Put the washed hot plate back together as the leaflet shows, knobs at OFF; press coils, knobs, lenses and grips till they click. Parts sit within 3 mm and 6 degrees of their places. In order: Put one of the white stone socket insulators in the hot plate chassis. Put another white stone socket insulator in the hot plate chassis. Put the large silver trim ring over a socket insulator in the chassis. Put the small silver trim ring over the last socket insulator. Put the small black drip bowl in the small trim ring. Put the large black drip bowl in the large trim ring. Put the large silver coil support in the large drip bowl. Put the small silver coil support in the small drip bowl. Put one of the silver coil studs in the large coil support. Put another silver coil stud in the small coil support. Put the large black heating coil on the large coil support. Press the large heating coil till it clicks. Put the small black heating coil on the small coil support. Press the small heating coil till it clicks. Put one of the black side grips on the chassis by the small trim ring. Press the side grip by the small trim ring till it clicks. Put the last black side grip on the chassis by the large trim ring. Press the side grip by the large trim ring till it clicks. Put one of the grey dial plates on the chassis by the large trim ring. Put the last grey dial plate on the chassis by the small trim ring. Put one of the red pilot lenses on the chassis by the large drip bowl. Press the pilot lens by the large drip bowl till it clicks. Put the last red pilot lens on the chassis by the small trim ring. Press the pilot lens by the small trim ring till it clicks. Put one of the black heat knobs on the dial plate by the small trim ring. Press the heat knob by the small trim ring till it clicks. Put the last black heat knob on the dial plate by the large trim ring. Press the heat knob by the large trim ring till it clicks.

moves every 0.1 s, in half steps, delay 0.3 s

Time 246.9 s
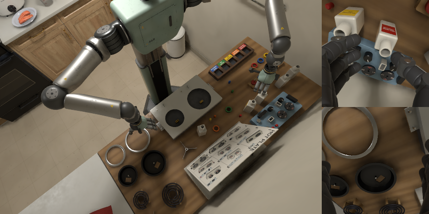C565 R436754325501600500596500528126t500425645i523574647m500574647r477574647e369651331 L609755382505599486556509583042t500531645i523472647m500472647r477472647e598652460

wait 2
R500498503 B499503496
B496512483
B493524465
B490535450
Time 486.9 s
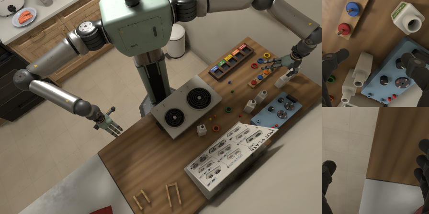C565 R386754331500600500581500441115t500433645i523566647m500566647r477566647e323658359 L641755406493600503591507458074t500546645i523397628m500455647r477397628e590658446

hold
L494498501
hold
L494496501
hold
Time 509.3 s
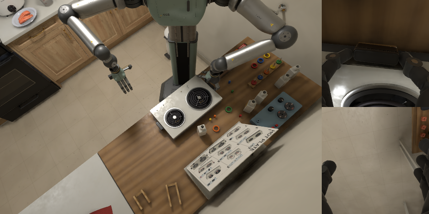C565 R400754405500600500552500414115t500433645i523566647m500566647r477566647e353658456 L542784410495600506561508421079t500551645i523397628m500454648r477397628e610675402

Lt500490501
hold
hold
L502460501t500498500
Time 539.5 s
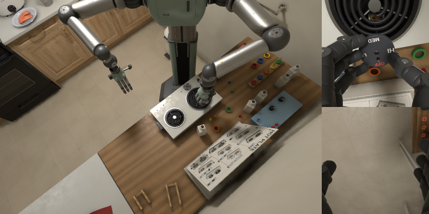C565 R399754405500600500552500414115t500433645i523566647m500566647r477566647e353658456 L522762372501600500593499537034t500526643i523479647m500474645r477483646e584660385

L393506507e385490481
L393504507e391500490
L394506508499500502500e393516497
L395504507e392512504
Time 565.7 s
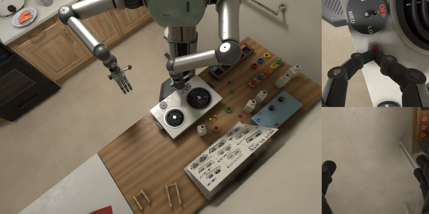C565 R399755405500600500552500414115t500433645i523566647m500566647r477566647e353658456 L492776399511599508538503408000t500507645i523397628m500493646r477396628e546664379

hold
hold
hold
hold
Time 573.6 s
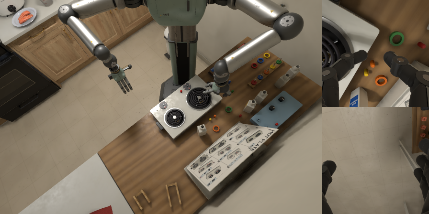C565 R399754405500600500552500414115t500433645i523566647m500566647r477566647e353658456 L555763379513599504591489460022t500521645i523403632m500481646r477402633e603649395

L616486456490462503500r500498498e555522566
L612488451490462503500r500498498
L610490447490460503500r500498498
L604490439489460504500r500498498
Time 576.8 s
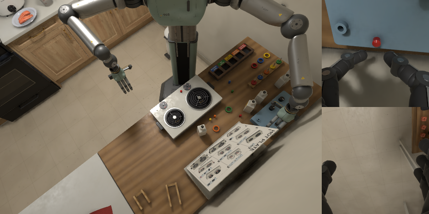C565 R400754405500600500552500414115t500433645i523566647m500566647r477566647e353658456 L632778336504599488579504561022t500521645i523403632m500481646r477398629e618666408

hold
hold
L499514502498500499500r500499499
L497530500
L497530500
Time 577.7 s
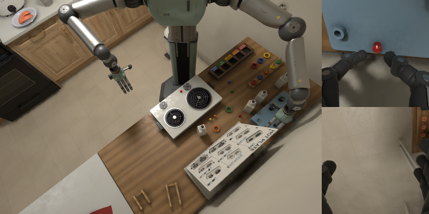C565 R400754405500600500552500414115t500433645i523566647m500566647r477566647e353658456 L632783336504599488579504561022t500521645i523403632m500481646r477396628e616669407

hold
hold
Lt500498500i500495497m500501500r500502502
Lt500495500m500504500
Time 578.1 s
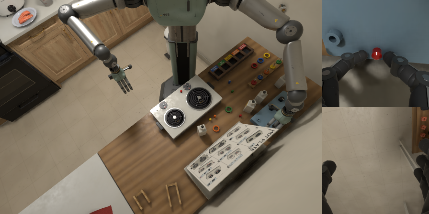C565 R400754405500600500552500414115t500433645i523566647m500566647r477566647e353658456 L632786336504599488579504561022t500520645i523403632m500481646r477396627e615672406

hold
Lt500495500i500499499m500504500
Lt500495500m500504500
Lt500495500m500504500
Lt500499500m500502500
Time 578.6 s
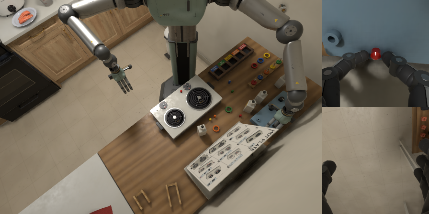C565 R400754405500600500552500414115t500433645i523566647m500566647r477566647e353658456 L632786336504599488579504561015t500517645i523398629m500484646r477397629e615672406

Lt500496498i500502502m500506497r500501501
L499498502t500494497i500505504m500512495r500505504
L499478502t500492497i500506505m500513495r500507506
L499450502t500492497i500506505r500506505
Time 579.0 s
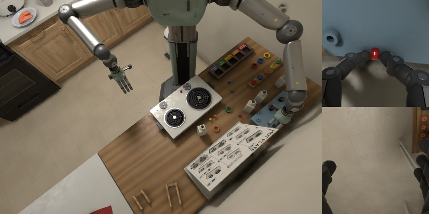C565 R400754405500600500552500414115t500433645i523566647m500566647r477566647e353658456 L632786336504599488579504561012t500515645i523398629m500485647r477397629e615672406

L500414503i500506505r500506505
L494390508500504500500i500507505r500506505e527438527
Re499500494 L478382521500510500500i500507504r500506504e534434537
L458400538502518501500i500507504
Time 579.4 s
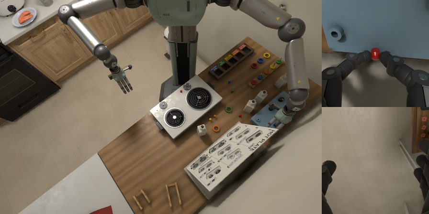C565 R400754405500600500552500414115t500433645i523566647m500566647r477566647e353658456 L632782335504599488579504561010t500515645i523403634m500487646r477403634e617669407

L433438556503522500500i500507504r500504502
L413474572503522500500i500507504r500505503
L405496575503522500500i500507504r500506503
L403502579503524500500i500506503r500505503
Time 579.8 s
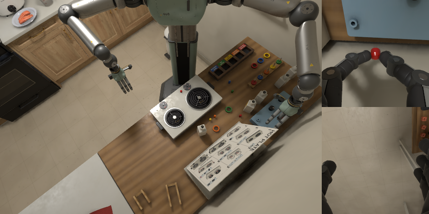C565 R400754405500600500552500414115t500433645i523566647m500566647r477566647e353658456 L626757341503599487585504553010t500515645i523412640m500487646r477411640e627655420

L404504577503522500500
L403504579503522500500i500503501r500504502
L404502577502522501500r500502501
Re499500494 L403502574502522501500e498496496
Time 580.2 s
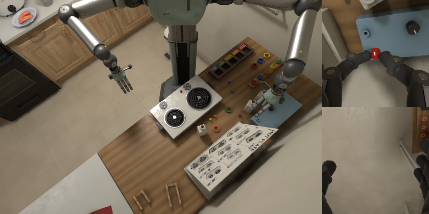C565 R400754405500600500552500414115t500433645i523566647m500566647r477566647e353658456 L606756357502599488593503538010t500515645i523420644m500487646r477417643e632656429

L397504569502522501500r500502500e487494474
L390504559502522501500e474492452
L387508546502522501500
L383508532502524501500r500501501
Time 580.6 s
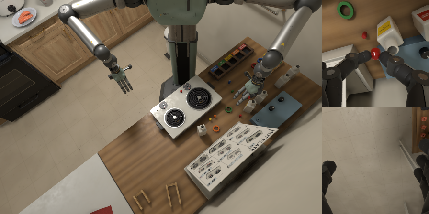C565 R400754405500600500552500414115t500433645i523566647m500566647r477566647e353658456 L584757373500599489597502522010t500515645i523422645m500487646r477419644e632656428

L378510516502522501500
L376510502500522500500e409496393
L378510493500522500500e397496398
Re501496496 L382510486502522501500
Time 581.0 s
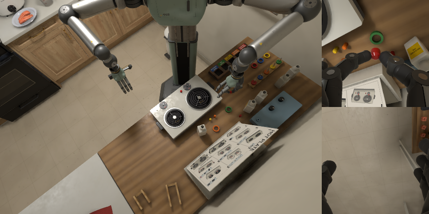C565 R400754405500600500552500414115t500433645i523566647m500566647r477566647e353658456 L560759382498599490600502505010t500515645i523422645m500487646r477421645e620655411

L378510483502522501500
L378510480499522502500
L380514484499522502500
L378510483500524503500
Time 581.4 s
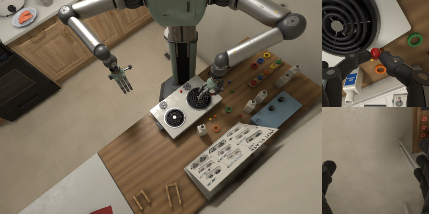C565 R399754405500600500552500414115t500433645i523566647m500566647r477566647e353657456 L533761380497600491599502489010t500515645i523422645m500487646r477422645e597655391

L381510483500522503500
L380510482499522502500e383510474
L384510482499522502500
L382510481499522502500
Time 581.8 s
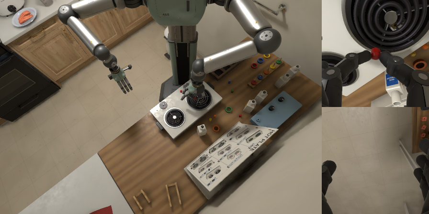C565 R399755405500600500552500414115t500433645i523566647m500566647r477566647e353658456 L506764376495600492596503472010t500515645i523422645m500487646r477422645e573659381

L384510482499522502500
L384510482499522502500
L381510483499522502500e377510518
L388514483499522502500
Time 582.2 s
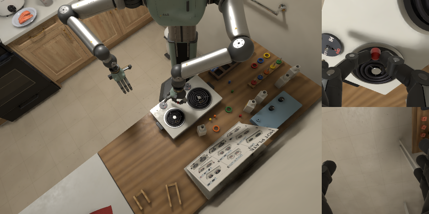C565 R399755405500600500552500414115t500433645i523566647m500566647r477566647e353658456 L480767372493600493590503457010t500515645i523422645m500487646r477422645e548662379

L419526487499516502500
L452538493499512502500
L480526497
hold
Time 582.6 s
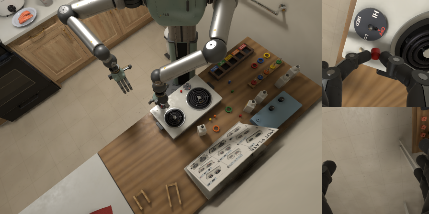C565 R399755405500600500552500414115t500433645i523566647m500566647r477566647e353658456 L455770368492599494582503443010t500515645i523422645m500487646r477422645e525665384

hold
hold
hold
hold
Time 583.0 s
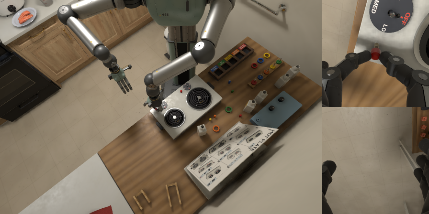C565 R399754405500600500552500414115t500433645i523566647m500566647r477566647e353657455 L451775367491599494580504440010t500515645i523422645m500487646r477422645e522668385

L503500502
L505500504
hold
hold
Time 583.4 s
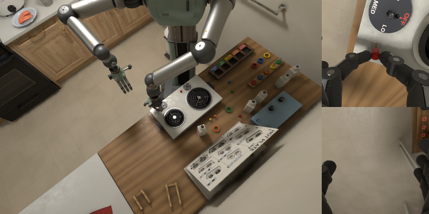C565 R399755405500600500552500414115t500433645i523566647m500566647r477566647e353658456 L451775367491599494580504440010t500515645i523422645m500487646r477422645e522668385

hold
L503502502497500500500
L502504504493500502500
L502508504493500502500
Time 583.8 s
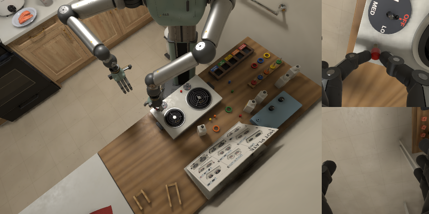C565 R399755405500600500552500414115t500433645i523566647m500566647r477566647e353658456 L451775367491599494580504440010t500515645i523422645m500487646r477422645e522668385

L503510502496500502500
L503512502
L503512502
L503508502
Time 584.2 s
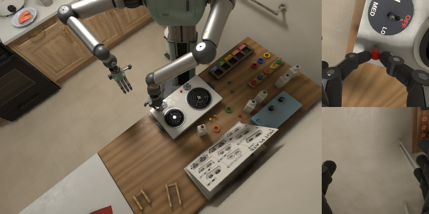C565 R399755405500600500552500414115t500433645i523566647m500566647r477566647e353658456 L451777367490599490580502440010t500515645i523422645m500487646r477422645e523668385

hold
hold
hold
hold
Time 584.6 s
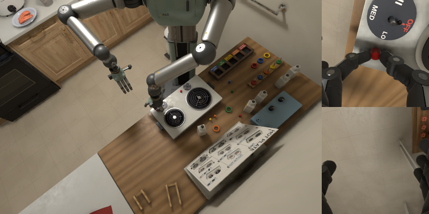C565 R399755405500600500552500414115t500433645i523566647m500566647r477566647e353658456 L451779367490599490580502440010t500515645i523422645m500487646r477422645e522670385

hold
hold
L504498501
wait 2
Lt500504500i500495498m500498500r500496498
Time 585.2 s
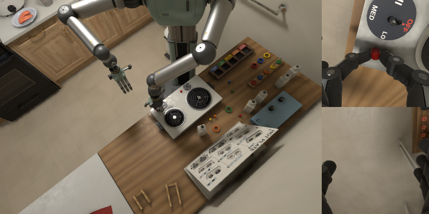C565 R399755405500600500552500414115t500433645i523566647m500566647r477566647e353658456 L451779367490599490580502440010t500515645i523422645m500487646r477422645e523670385

Lt500503499i500494497r500494497
Lt500503499i500494497m500498500r500494497
Lt500504499i500494497m500498499r500494497
Lt500503500i500494497m500498499r500494497
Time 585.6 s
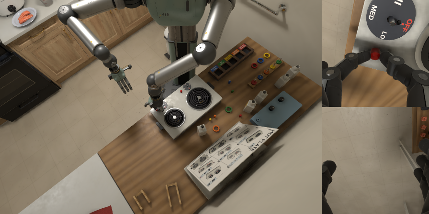C565 R399755405500600500552500414115t500433645i523566647m500566647r477566647e353658456 L451779367490599490580502440014t500516644i523419643m500485646r477419644e523670385

Lt500502501i500494497m500498500r500494497
Li500494497m500496500r500495496
Lt500500501i500495496m500496501
Li500495496r500498499
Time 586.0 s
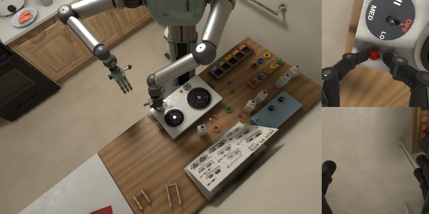C565 R399755405500600500552500414115t500433645i523566647m500566647r477566647e353658456 L451779367490599490580502440019t500520644i523412640m500483646r477411640e523670385

Lr500498499
Li500495496
Li500495496
L502496501i500492493r500490492
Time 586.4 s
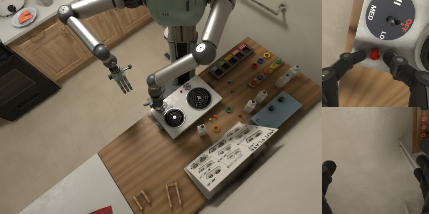C565 R399755405500600500552500414115t500433645i523566647m500566647r477566647e353658456 L451779367490599490580502440023t500520645i523406636m500479646r477411640e523670385

L500482503501500498500r500489491
L500470503505500494500r500489491
L499474502513500487500
L496486502518500484500
